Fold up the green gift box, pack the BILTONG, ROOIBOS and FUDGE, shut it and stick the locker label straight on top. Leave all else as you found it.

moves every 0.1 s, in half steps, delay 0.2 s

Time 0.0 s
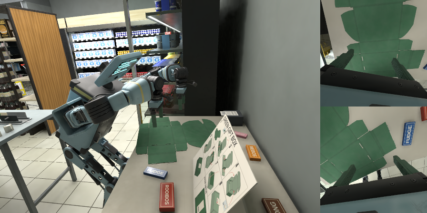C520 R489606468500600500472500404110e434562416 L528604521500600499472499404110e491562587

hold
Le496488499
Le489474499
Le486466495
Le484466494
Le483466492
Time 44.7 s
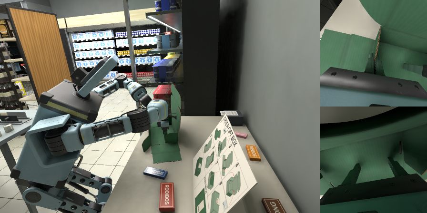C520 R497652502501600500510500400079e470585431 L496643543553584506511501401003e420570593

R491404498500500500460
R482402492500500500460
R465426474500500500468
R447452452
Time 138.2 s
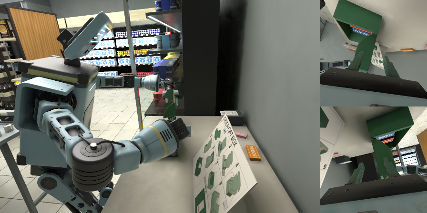C520 R512607437504551586400497507056e454568338 L514606528505551414600503507056e435569577

R500500500500500500500 L500502500500500500500
hold
R500500500
hold
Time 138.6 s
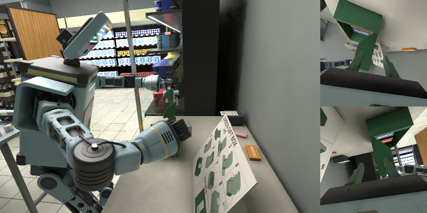C520 R512607437503550586400497505056e454569338 L514606527503550414600503506056e436569576

R498502507500502498512 L504500493500502498512
R492502518500506494500 L510500475500506494500
R492502535500506492500 L509500454500506492500
R497502554 L503498437
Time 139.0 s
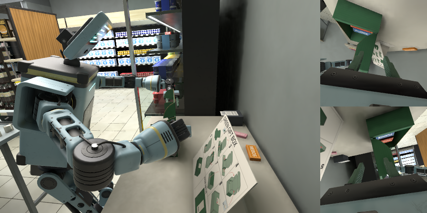C520 R512607439505550586400498506064e454568338 L515606526503550413600502504064e436569575

R501498570500502498497 L497500431500502500497
R501498570 L496502435
R497500561500500500482 L493502440500500500482
R493500547 L489500449
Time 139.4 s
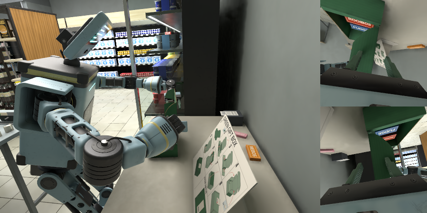C520 R511607451508550586400502509065e458569343 L515606513502550413600499501065e439570572

R492500535500500500480 L489498464500500498480
R494500526 L494500475
R502500518500500500482 L502500483500498500482
R510500508 L508500490
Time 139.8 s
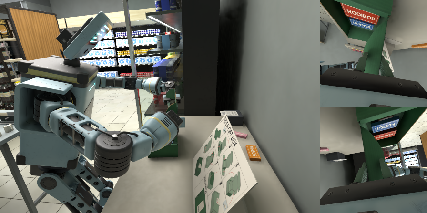C520 R510607460508550586400501508032e463569349 L513606503502550413600498501031e439571572

R511500501500500500490 L509500496500500500490
R506500499500502500492 L508500500500500500492
R502500500500502500495 L505500503500500500494
R502500500500500500495 L503500503500498500494
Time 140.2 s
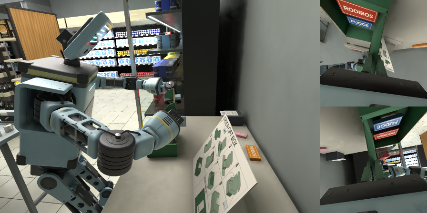C520 R511607462508550586400501508009e465569351 L515606501502550413600499501011e440571570

L505500503500496500495
hold
hold
hold
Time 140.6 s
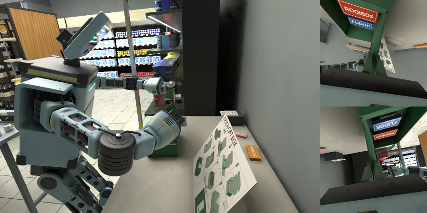C520 R511607462506550586400501506007e465570351 L515606501500550413600499499009e441571569

hold
hold
R501500498500506500526
hold
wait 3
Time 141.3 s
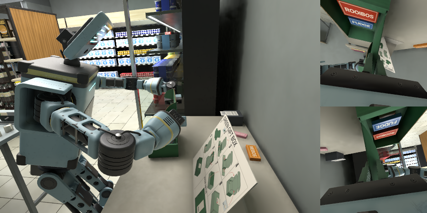C520 R511607462507550586400501507017e465570351 L515606501500550413600499499009e441571569

hold
R498502499
R493502496
R487502483500500500514
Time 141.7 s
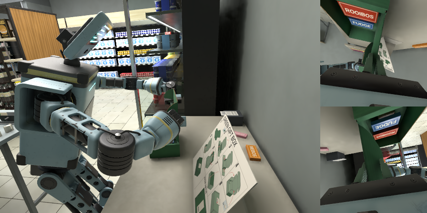C520 R511607462508550586400501509034e465569351 L515606502501550413600499501008e440571570

R488502462e480492470
R493502438500500500518
R499498422
R500492428498496499460 L494500500500500492500e493494512
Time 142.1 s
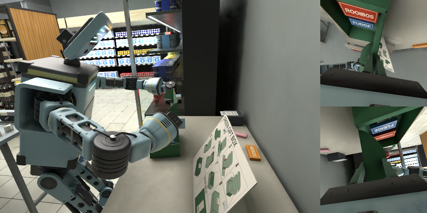C520 R509607456508550586400501509053e462569347 L515606502501550413600499501008e440571570

R497478457492488494460 L481502499500506477500
R496466484486476487460 L471504501500510467500
R495464495479466483463 L468506504501508463500
R492466500474460480500 L468508504501504463500
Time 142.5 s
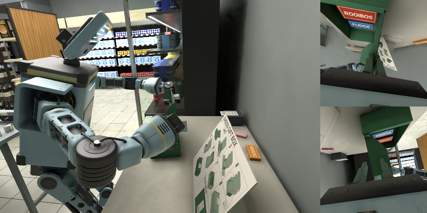C520 R509604443505553585400505502029e456567339 L513606501505549413599487498007e438571572

R485472508474458478500 L468510502499504463500
R482484517474458480500 L469514502499506463500
R480496526474458480500 L469516502501504463500
R479504530474458478500 L472520503501504463500
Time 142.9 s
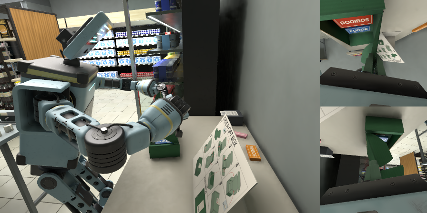C520 R507597444490568573406518470000e461561344 L506608502516546413592460495008e428575581

R479508530474458478500e536474551 L472522503501504463500
R479510530474460478500e534472553 L474524502501504463500
R479510530474460478500 L476526502503504462500
R477510531474458480500 L482522502503504470500
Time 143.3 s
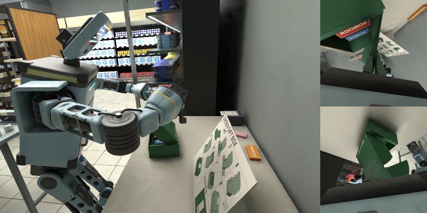C520 R502598450483583553425524438000e469557355 L499611502526541413576435493008e419580586

R479508530474458480500
R479510530474458478500
R478512528474458478500
R478514526474460478500 L500502502500500500526
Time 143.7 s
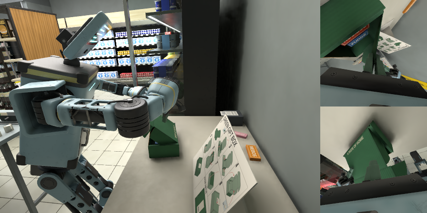C520 R497600457484594530453519414000e476552367 L496615502531537412564424491007e412585588

R478520520474460478500
R479526514477462481500
R481530507482470486500
R484524502489482490500 L498502500
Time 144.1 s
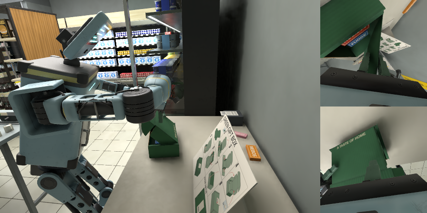C520 R492604462495600507484507401000e480547381 L497615502531536412564424491030e412585588

R491514498495492495500 L497504503
L496506516500500500514
L497504538
R500502500 L501502560500500500516
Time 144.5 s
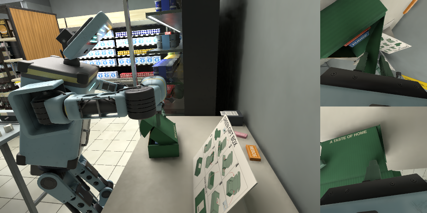C520 R490608462501600500497500400000e480547386 L496616503531537412564424491034e412585588

L503500578e479488516
R490516501 L505494575502502500460e485482516
R469542502e500514502 L504486555504506501460
R459564502e501524504 L503480536511514503460
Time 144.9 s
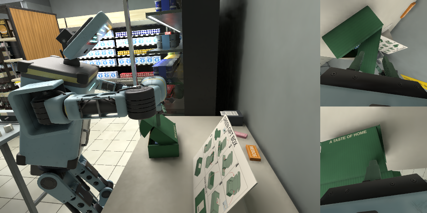C520 R489608462500600500497500400000e480547386 L496616517531537412564424491053e408584590

R464568503 L502476531522528507463
R473566501 L497480530532540511500
R484558500 L495478528536544512500
R489550499 L486480526536544512500
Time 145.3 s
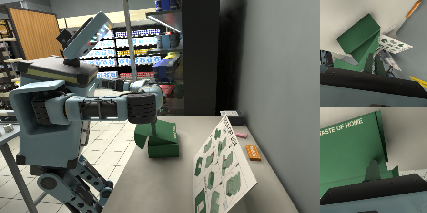C520 R482622463500600500497500400000e481552387 L496612526516548414563428471001e411579591

R496536499 L476480520536544512500
R498520500 L477484514529534509500
R500508500 L489492505516518504500
L496500501
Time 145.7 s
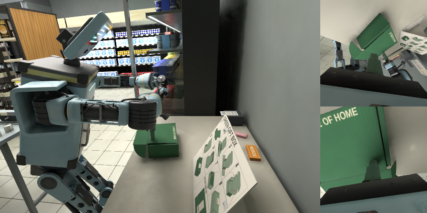C520 R480631463500600500497500400000e480558387 L493607531486569429554445436000e424570586

hold
hold
R504468501 L486494501514518505500
R510436499 L470488503529536509500
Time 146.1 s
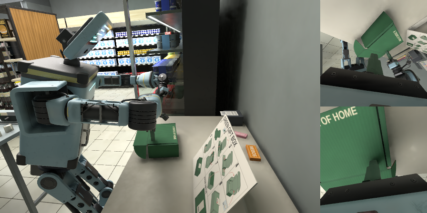C520 R480632463500600500497500400000e480559387 L492607532482572433551449431000e426568585

R522420498 L464484505535544510500
R531424498 L464488505533544510500
R539430498 L465488507533544510500e534458473
R543440491500500502500 L465488507536544512500e532440473
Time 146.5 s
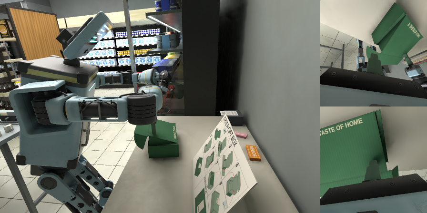C520 R483618462500600500497500400000e481553386 L485604532463582456533467411000e432563581

R532456465501500512500 L464484505536542512500e530430472
R514470434500500525500 L466488504532540511500e524436473
R501472421501500529500 L480490503520526505500e516458482
R491472422502500531500
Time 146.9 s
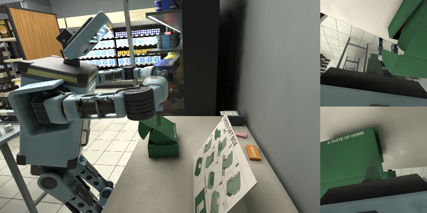C520 R491606457494600500497500400000e480547383 L477602534447585493504494400000e439552576

R477470427502500531500
R464474433500500531500e480496445
R448486443500500531500
R437498456502500531500
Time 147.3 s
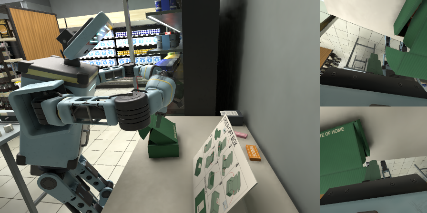C520 R487600441471596502496501400000e476547369 L476601534446584502496500400000e441546573

R434512475501500529500
R440520490500500525500
R458518498500500516500
R478510502500500508500
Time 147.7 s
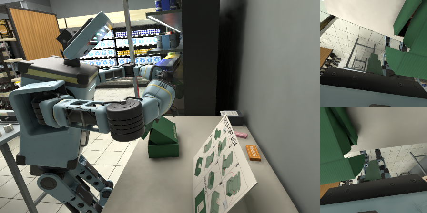C520 R476600432453588502496501400000e473550360 L476601534446584502496500400000e441547573

R490504501499500504500
hold
hold
hold
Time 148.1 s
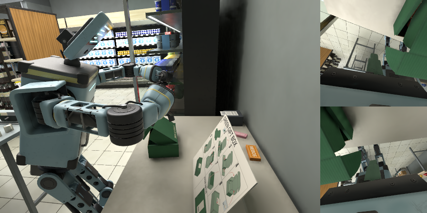C520 R469602432446584502496500400000e472553359 L476601534446584502496500400000e441547573

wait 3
R502506518500498500500 L495506479e506492490
R503510536 L490510459500498502500e512486483
R503512543500498502500 L490512453e515492480
R501514543500498502500 L490514453500498502500e514502482
